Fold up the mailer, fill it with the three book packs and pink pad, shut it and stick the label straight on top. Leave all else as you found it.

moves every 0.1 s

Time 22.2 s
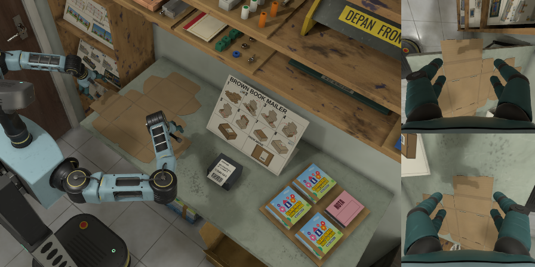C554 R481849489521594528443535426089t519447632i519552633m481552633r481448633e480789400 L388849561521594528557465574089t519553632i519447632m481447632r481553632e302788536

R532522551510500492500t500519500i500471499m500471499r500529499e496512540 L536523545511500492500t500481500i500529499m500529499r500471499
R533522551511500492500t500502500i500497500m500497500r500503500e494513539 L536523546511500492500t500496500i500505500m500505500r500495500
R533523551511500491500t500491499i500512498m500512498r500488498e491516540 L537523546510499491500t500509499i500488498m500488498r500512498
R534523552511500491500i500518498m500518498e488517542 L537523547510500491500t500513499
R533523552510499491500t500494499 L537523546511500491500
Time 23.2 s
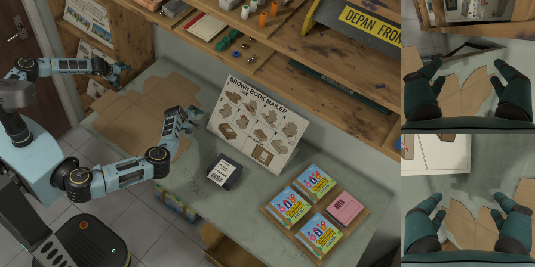C554 R505866528536579549452561436089t519447631i519553631m481553631r481447631e472800427 L414866596537579548548439563089t519553631i519447631m481447631r481553631e328800536

hold
hold
R500511499 L499512498
R499521498 L498522497
R496524494 L495524493
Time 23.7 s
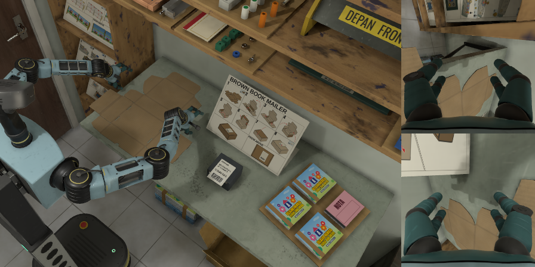C554 R505869527537579549453561437089t519447631i519553631m481553631r481447631e472801428 L414869596537579549548439563089t519553631i519447631m481447631r481553631e328801536

R491519489 L492519488e497505500
R485511481499500501500 L486511481499500500500
R481506475498500502500 L481505475498500501500
R478503471497500503500 L478503472497500502500
R477503469496500503500e509494479 L477502471496500503500m500495500
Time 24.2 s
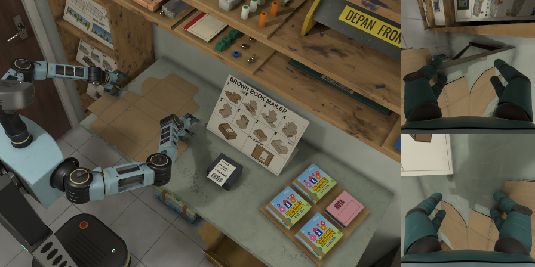C554 R500874520536580548452560436088t519447631i519551631m481551631r481447631e474803422 L409874588537580548548440564089t519553631i519447631m481451631r481553631e322801537

R476502469496500503500i500502500m500503500 L477502471496500504500m500494499
R476502469496500503500i500503500 L477502470496500504500m500493499
R476502469496500503500m500504499 L477503470496500504500m500493499
R477503469496501504500i500504499m500505499 L477503470496500503500m500492499
R477503469496501504500m500506499 L477503470496501503500m500491499
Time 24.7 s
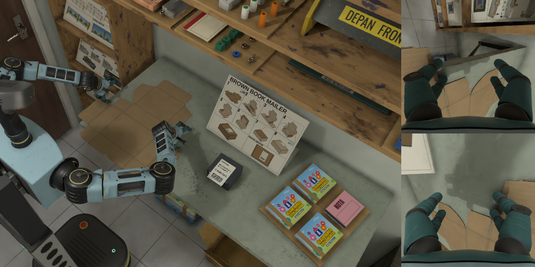C554 R490874507533584544449555433087t519447631i519551632m481551631r481447631e478801412 L400874576533584543550446567089t519553631i519448631m481451632r481553631e312800537

R477503470496500503500i500505499 L477503470496501503500m500490498
R480502474497500502500i500505499 L480503474m500490498e486495499
R483502479i500505499m500506499 L484502480498500502500m500489498e489496499
R490502486498500501500 L489502487
Lm500489498
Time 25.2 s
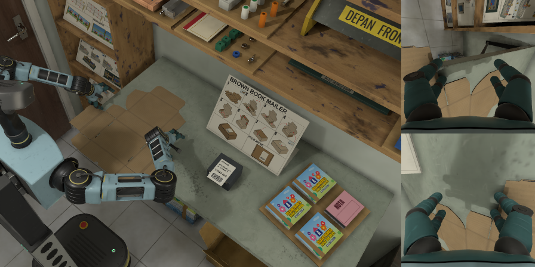C554 R483875498531586540448551432090t519447631i519553631m481552631r481447631e479800405 L393875566531586540552449569089t519553631i519448631m481449631r481553631e305798536

Rm500506499
hold
Lm500489498
Ri500504500m500506498 Lm500488497
R500491500t500504500i500495500m500497499r500505500 L499496500i500499500
R501473502m500496500 L501487502
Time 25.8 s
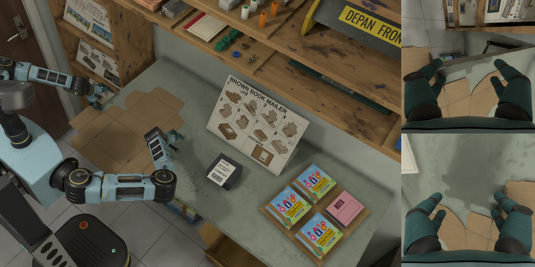C554 R483875497530587539447549431089t519448631i519553631m481553631r481448631e479800404 L392875566531587539552450569089t519553631i519447631m481447631r481553631e305798536

R502463506502503504500t500504500m500494501r500505500e502485499 L503482499500500501500m500489498
R502467508504507513500t500504500i500495500m500495500r500504500e502485498 L505483490498500502500m500499500
R502478509505512521500t500506501i500489501m500489501r500510501e501491501 L507490480496500503500m500507502
R502486510506515526500t500502500i500497500m500498500r500502500e500499501 L510496473495500504500m500509502
R502490511507517529500t500508500i500487500m500487500r500513500e500502502 L511500469495500504500
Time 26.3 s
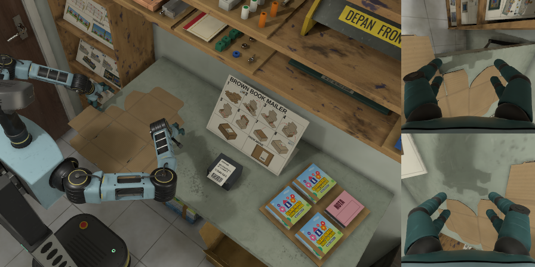C554 R483863500518590541431541440071t519455632i519543631m481543632r481457632e480795404 L395870561528589536554454571090t519553631i519447631m481443630r481553631e307796537

R502492511507517530500t500499500i500503500m500502500r500497500e499506502 L511502467494500505500
R501492511507517530500t500498500e499506503 L510502467494500505500
R500492510507517530500e498510502 L511502467494500505500m500501500
R500494510507517530500r500497499e498510502 L511503466494500505500
R501494510507517530500 L511502467494500504500
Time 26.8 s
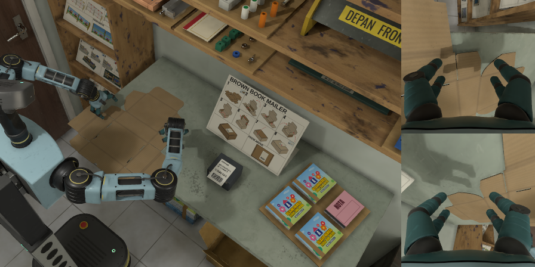C554 R483861505490587547408509463074t519455632i519545631m481544632r481455631e479798404 L400871548522593529556464574090t519553631i519447631m481447631r481553631e315797537

R501494510507517530500 L510502467494500504500
R501493510508518530500 L510502467494500505500
R500495510508518530500 L510503466494501505500
R500499509508518530500 L510503466493500505500
R500504509507517530500 L510503467493500505500
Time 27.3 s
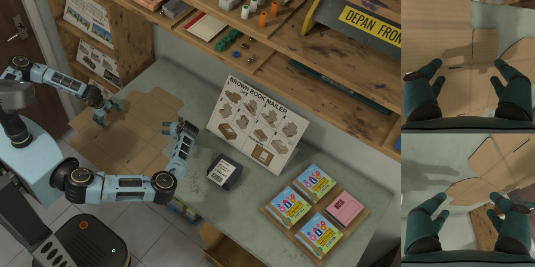C554 R483859510468573561406470486075t519455632i519545631m481545632r481455631e478804404 L404872534515597521559474577090t519553631i519447631m481447631r481553631e323798537

R500506510507517530500 L510502467493500504500
R500507510507517530500 L510502467494500504500
R500507510507518530500 L510502467494500504500
R499507510507518530500 L510503467494500505500
R499507510507518530500 L511503467494500505500
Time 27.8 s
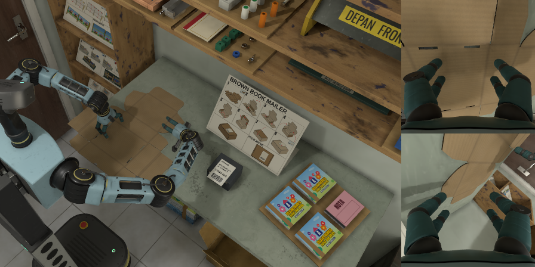C554 R483861514458552574423436502075t519455632i519545631m481545632r481455631e475813406 L409873522510599513560484579090t519553631i519447631m481447631r481553631e333801535

R498507510508518530500 L510503467494500505500
R498507510508518530500 L510502467494500504500
R498507509507518530500 L510502467494500504500e523504491
R498508509507518530500 L510502467493501504500e524503490
R497506508506515524500 L508506473494501504500
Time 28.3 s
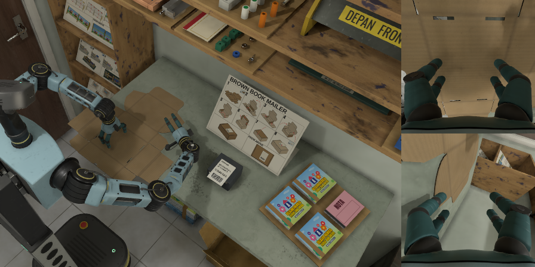C554 R483863520463524589464407510075t519455632i519545631m481545632r481454631e470823406 L414875507502600503560496580090t519553631i519447631m481447631r481553631e343803532

R498504505504509515500 L505512483
L501517492499500500500
L499518497502500498500
L497513498507500494500
L496506497513500489500
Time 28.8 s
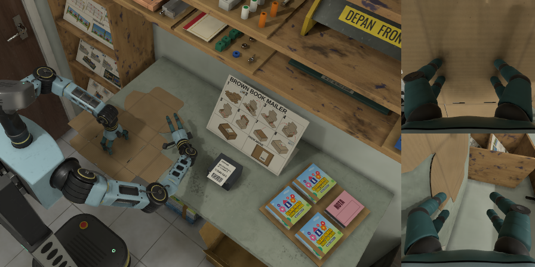C554 R483865521467517593478403509075t519455632i519545631m481545632r481454631e468827406 L416880502502600503561497579090t519553631i519447631m481447631r481553631e346805530

L496501496514500488500
L497502497510500492500
L498503499505500496500
Lt500499500
hold
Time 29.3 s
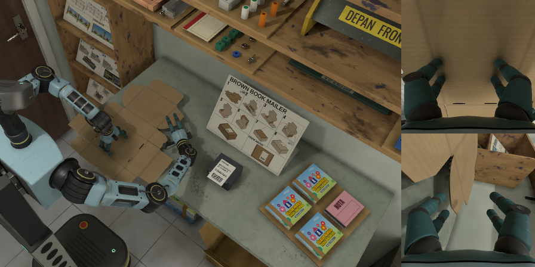C554 R483864521467517593478403509075t519455632i519545631m481545632r481454631e468827407 L415880502512598515560481578090t519554631i519447631m481447631r481553631e345804530

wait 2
Lm500500501
R499499500
hold
R499499501
Lt500499501r500499501
R499499500
hold
L499504500r500499500
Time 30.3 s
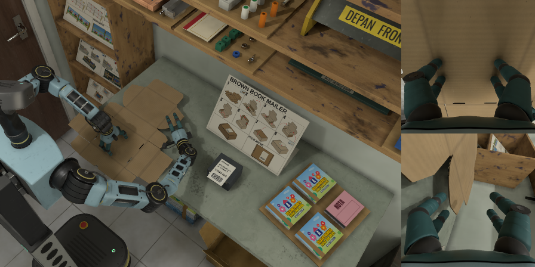C554 R483864521467517593477403509075t519455632i519545631m481545632r481454631e468827407 L415880502512598515560481578090t519553632i519447631m481447631r481553632e345804531

R498500501 Li500502501m500502500
R495501510 Lt500496500i500508501m500508501r500493501
R492503521 Lt500492500i500514501m500513501r500488501
R490504529 Lt500491501i500515501m500514501r500486501
R489505532 Lt500496500i500509501m500509501r500491500
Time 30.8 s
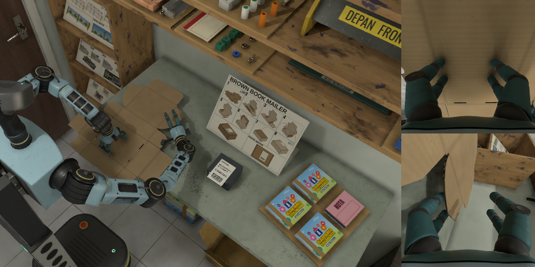C554 R480865528467516593478403509075t519454632i519545631m481545632r481454631e466828412 L415880501512598515560481578077t519546632i519453631m481453632r481545632e345804530

R489506533 Lt500501500i500504501m500504501r500497500
R489505532 Lt500503500i500501501m500501501r500502500
R492504523 Lt500504500i500499500m500499500r500504500
Li500499500m500499500r500505500
Lt500503500i500498500m500498500r500506500
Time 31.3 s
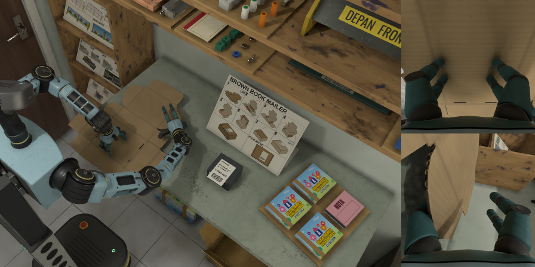C554 R477867537467516593478403509075t519454632i519545631m481545632r481454631e461828425 L415879501512598515560481578082t519550632i519451631m481451631r481545632e345804530

Rt500500499
Lt500502499i500498500m500498500r500505499
Lr500505499
L499507503497499503500i500498500
L501510504489499510500i500498500m500498500
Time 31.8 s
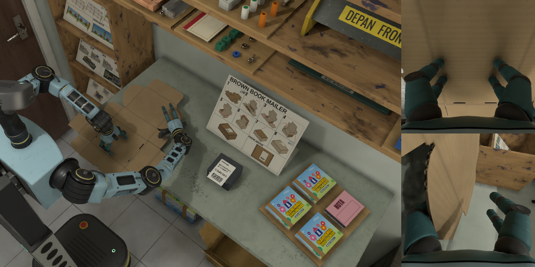C554 R477867537467517593477403509075t519454631i519545631m481545632r481454631e461828425 L415880502510599512560484578085t519552631i519451631m481450631r481549631e345804530

R496493497505500497500 L501512504485500512500
R492482491513498492500t500500501 L501511504489500509500
R489472485519496486500 Li500498500
R486467481522492482500 Lm500498500
R484467479522489480500t500502500
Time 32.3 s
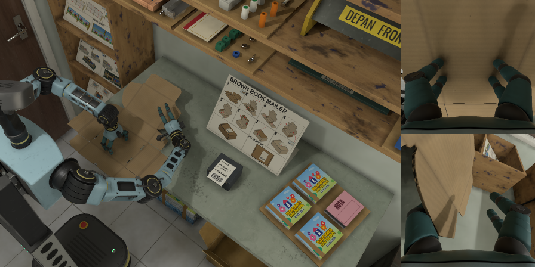C554 R473858532463503593463408488077t519453631i519545631m481545632r481454631e462831417 L416881502501600500561499579085t519551631i519450631m481450631r481549631e347806529

R483469477521487479500
R481473475521487478500
R480475473520487477500t500503500
R479478472519487476500
R477481470518487476500
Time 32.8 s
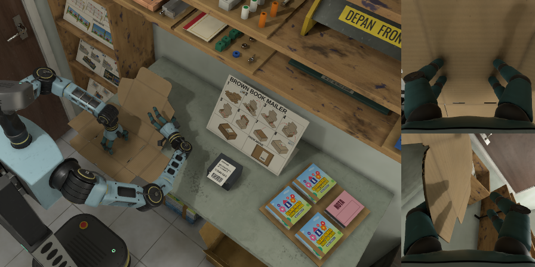C554 R466848523448492585443429458076t519454631i519545631m481545632r481454631e464832409 L416881502501600501561499579086t519551631i519449631m481449631r481549631e347806529

R477484469518488475500
R476487468517488475500
R476490467517489474500t500503501
R476494467517488474500
R477497466517488475500
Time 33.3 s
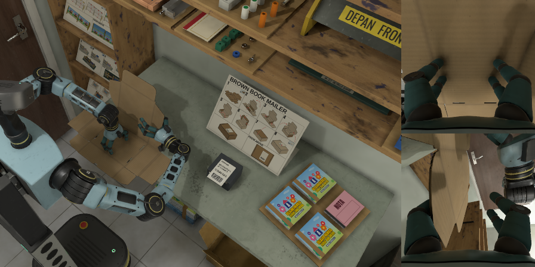C554 R456843508431495572432471433075t518454632i519545631m481545632r481454631e466831399 L416881502501600500561500579086t519551631i519449631m481449631r481548631e347806529

R477500466517487475500t500503500
R485501478511491484500
R500500500500499501500
R513500521490506516500
R520500533484511524500
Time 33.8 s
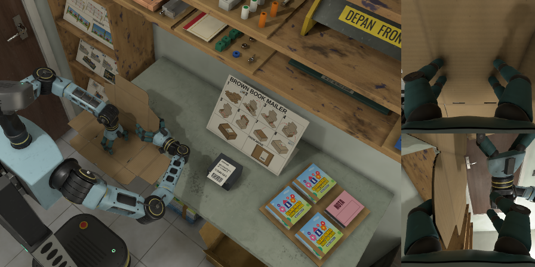C554 R454843505428495569433479429074t518456631i519545631m481545632r481454631e466830396 L416881502500600500561500579086t519552631i519449631m481449631r481548631e347806529

R523503537481512527500t500501500
R524506537481512529500
R525510536481512529500t500500499
R524515535480513529500
R523519534479514528500
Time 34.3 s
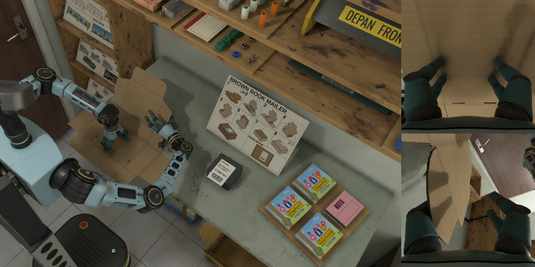C554 R464847520443491582441436451074t518456631i519545631m481545632r481454631e464832407 L416881502500600500561500579086t519552631i519449631m481449631r481548631e347806529

R523522534479514527500
R519519528482512522500t500499500 L496500501
R512513518488508515500 L493486504
Rt500499501 L484479515
R501501503497503503500 L472480529500500500500t500501500i500498500m500498500r500503500
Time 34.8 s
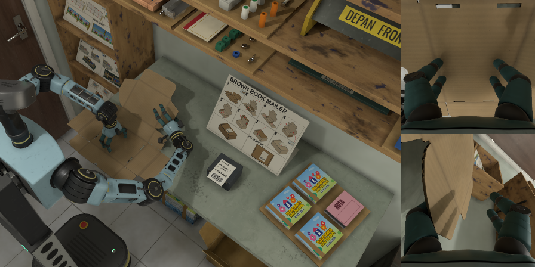C554 R471853529455495589454416472075t518454631i519545631m481545632r481454631e462832414 L413877505500600500561499580087t519552631i519448631m481448631r481551631e344804531

L460489540
R498500500 L454496548t500501500i500499500m500499500
R499501501499501501500 L452499551
L452500551
L452500551
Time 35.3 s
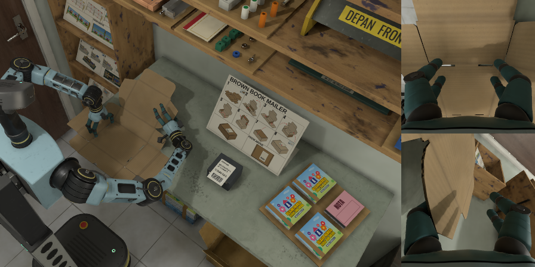C554 R471853529456496590454415474075t518454631i519545631m481545632r481454631e462832414 L394875525501600500561500579089t519553631i519447631m481447631r481553631e323801537

R499500499 L452499550e452489502
R499500499499501501500 L453503547
L455509542
R500501500 L464516531
L478522518
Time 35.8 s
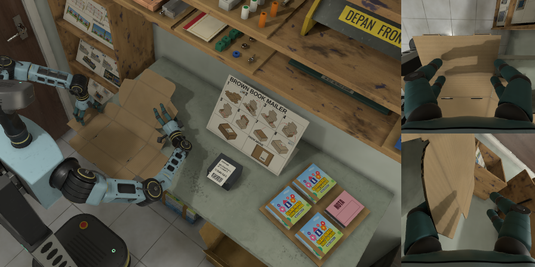C554 R471854529457496590455414475075t518454631i519545631m481545632r481454631e462832414 L377878542500600500561500579089t519553631i519447631m481447631r481553631e305798536

L490521507
Rt500501500 L497514501
hold
R499500500499500500500
hold
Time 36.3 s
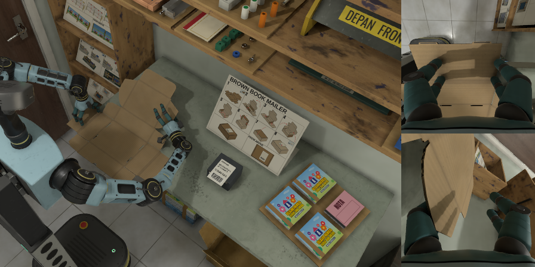C554 R471854529457496590455414475074t518455631i519545631m481545632r481454631e462832415 L376881543500600499561501579090t519553631i519447631m481447631r481553631e304799536

hold
Rt500499500
R498498499501499499500
R492492491507496492500 Lm500501501
R485485481513492484500 Li500501501
R480479474518489478500t500501500
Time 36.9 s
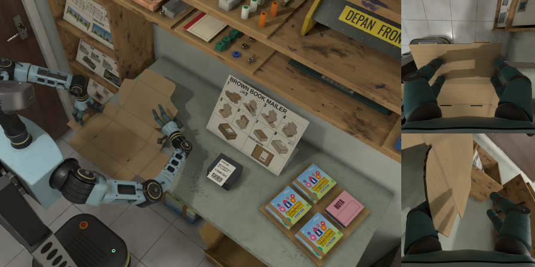C554 R469852527453494588450419468075t518454631i519545631m481545632r481454631e463832412 L376881543500600499561501579090t519553631i519446631m481446631r481553631e304799536

R478477470520487475500 Lt500501501
R475480468520487473500 Lm500502501
R474483466519487472500r500501501 Li500502501
R473488465519487472500
R474492464519487472500 Lr500500501
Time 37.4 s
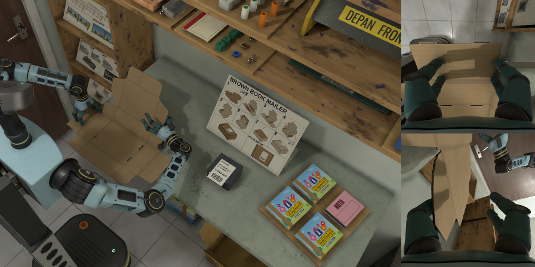C554 R460844513436492577434455440075t518454631i519545631m481545632r481454631e465831402 L376881543499600499561501579090t519553632i519447631m481447631r481553631e304799536

R474496464519487472500
R475499463519486472500 Lt499501499
R476503463520485474500r500502500
R477507464521483476500
R479510465522482478500 Li500502500
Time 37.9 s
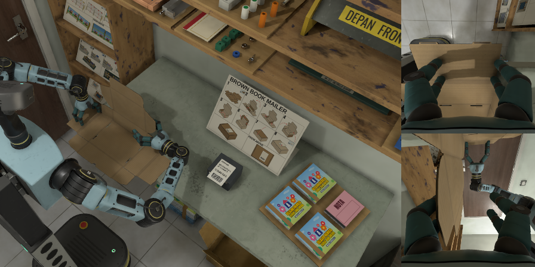C554 R450844497421500562438501421075t518454631i519545631m481545632r481454631e466830393 L376881543499600499561501579090t518553631i519447631m481446631r481553632e304799536

R480513466522481479500 Lm500502500
R481517467521481478500 Lt501500500
R482520469519481476500
R484523471518481475500
R486525472517482474500r500502500 Lr500500499
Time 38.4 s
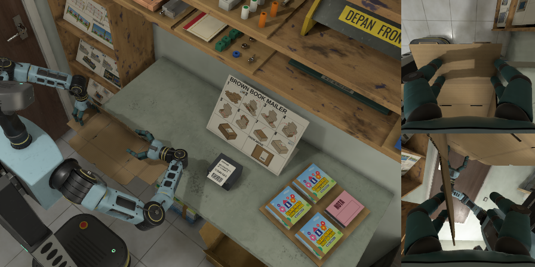C554 R443851484410510543464538415075t518454631i519545631m481545632r481454631e466830390 L376881543500600499561501579090t519553631i519447631m481447631r481553632e304799536

R487527475517483473500 Lm500503501
R489529477516485472500 Li500502501
R490531478515486471500
R491529480514487473500
R493521486510490480500
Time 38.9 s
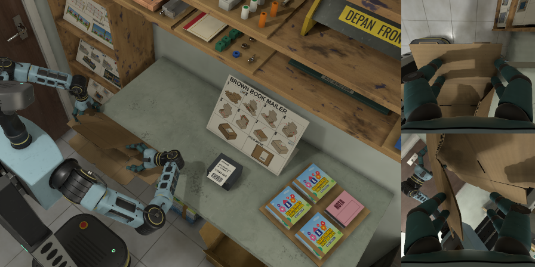C554 R438864472412539528507567426075t518454631i519545631m481545632r481455631e467827385 L376881543499600499561501579090t519553631i519447631m481447631r481553630e305799536

R496509494504495491500t500502499r500502499 Lr500499501
R501493505496502506500 Lt500500501
R504479515489509519500t500504500i500496500m500497500r500505500 Lm500503502
R507470521485513527500t500506501i500491500m500491500r500509501e500505516
R509467524483515531500t500504501i500494500m500494500r500506501e500505515 Li500502502
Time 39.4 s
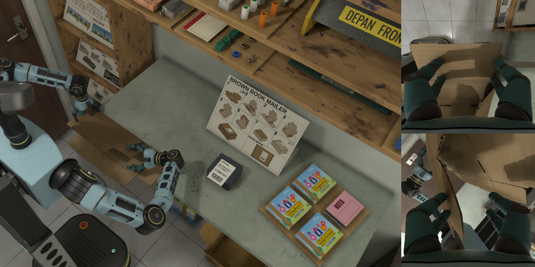C554 R439862474410534529499563422069t519457631i519542631m481542632r481458631e467827386 L376881543500600499561501579090t518553631i519447631m481447631r481553631e304799536

R512467528482516531500t500503500i500496499m500496498r500504498 Li500502501
R514470531481518530500t500496500i500506500m500506500r500493500 Li500502501m500504501
R515472534479519529500m500507500r500491500
R516475535478520528500i500506500r500491500
R517478537477521526500r500495500
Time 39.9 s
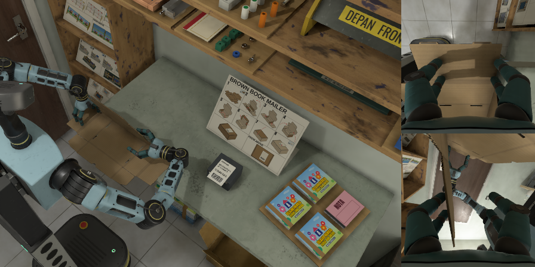C554 R444850485410509543462534414072t519455631i519544631m481544631r481454631e467829392 L376881543499600499561501579090t518553632i519447631m481447631r481553631e304799536

R519481539476522525500r500499500
R522486541476520525500r500502500
R524491542477519527500 Lt501499499
R525496542478517529500
R526499542479516530500 Li500502500
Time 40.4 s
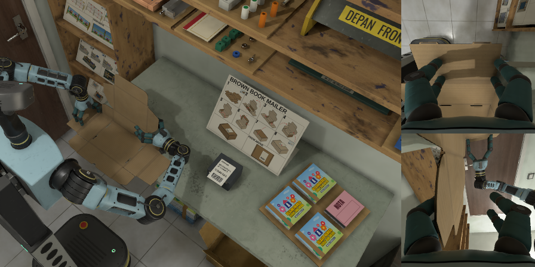C554 R453843504426496567434482427075t519454631i519546631m481545631r481453631e466830397 L376881543499600499561501579090t519553631i519447631m481447631r481553631e305799536

R527504542479515531500 Lm500504500
R528507537480513531500
R532510515484511525500
R536510489489510517500
R535508467494516510500 Lt500500501m500505501
